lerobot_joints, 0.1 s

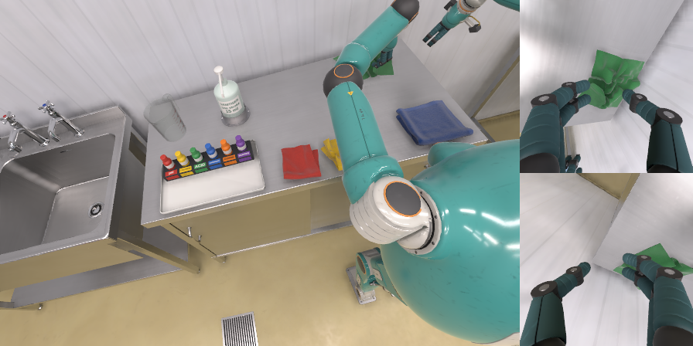R joints 84 56 -60 74 72 -74 -83, 666 -269 1034, 48 0 -88, -44 87 -24, 45, tips 0 -32 146, 12 31 146, -12 31 147. L joints 100 20 -70 56 -113 79 78, 648 -30 1036, 47 -1 -88, 83 35 44, 45, tips 0 32 145, 12 -31 147, -12 -30 147. Torso joints 484. Base. Camera -119 417 1665, 53 6 -85, -18 -97 -18
{"right_j1.pos": 84.3, "right_j2.pos": 56.4, "right_j3.pos": -60.2, "right_j4.pos": 74.3, "right_j5.pos": 71.7, "right_j6.pos": -74.4, "right_j7.pos": -83.3, "right_grip.pos": 36, "right_thumb_x.pos": 0.0, "right_thumb_y.pos": -31.7, "right_thumb_z.pos": 145.6, "right_index_x.pos": 11.5, "right_index_y.pos": 30.8, "right_index_z.pos": 146.4, "right_middle_x.pos": -11.5, "right_middle_y.pos": 30.7, "right_middle_z.pos": 147.1, "left_j1.pos": 100.5, "left_j2.pos": 20.0, "left_j3.pos": -69.6, "left_j4.pos": 56.2, "left_j5.pos": -112.9, "left_j6.pos": 78.6, "left_j7.pos": 78.2, "left_grip.pos": 36, "left_thumb_x.pos": 0.0, "left_thumb_y.pos": 31.9, "left_thumb_z.pos": 145.4, "left_index_x.pos": 11.5, "left_index_y.pos": -31.0, "left_index_z.pos": 147.1, "left_middle_x.pos": -11.5, "left_middle_y.pos": -30.3, "left_middle_z.pos": 146.6, "t1.pos": 483.8, "forward.pos": 0.0, "left.pos": 0.0, "turn_left.pos": 0.0}

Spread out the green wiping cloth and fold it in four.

{"right_j1.pos": 84.4, "right_j2.pos": 55.3, "right_j3.pos": -60.9, "right_j4.pos": 74.3, "right_j5.pos": 71.5, "right_j6.pos": -73.9, "right_j7.pos": -87.5, "right_grip.pos": 29, "right_thumb_x.pos": 0.0, "right_thumb_y.pos": -24.7, "right_thumb_z.pos": 145.6, "right_index_x.pos": 11.5, "right_index_y.pos": 24.3, "right_index_z.pos": 146.4, "right_middle_x.pos": -11.5, "right_middle_y.pos": 23.2, "right_middle_z.pos": 147.1, "left_j1.pos": 99.6, "left_j2.pos": 20.5, "left_j3.pos": -69.6, "left_j4.pos": 56.3, "left_j5.pos": -112.8, "left_j6.pos": 77.4, "left_j7.pos": 76.3, "left_grip.pos": 30, "left_thumb_x.pos": 0.0, "left_thumb_y.pos": 25.4, "left_thumb_z.pos": 145.4, "left_index_x.pos": 11.5, "left_index_y.pos": -23.5, "left_index_z.pos": 146.1, "left_middle_x.pos": -11.5, "left_middle_y.pos": -23.3, "left_middle_z.pos": 146.6, "t1.pos": 483.7, "forward.pos": 0.0, "left.pos": 0.0, "turn_left.pos": 0.0}
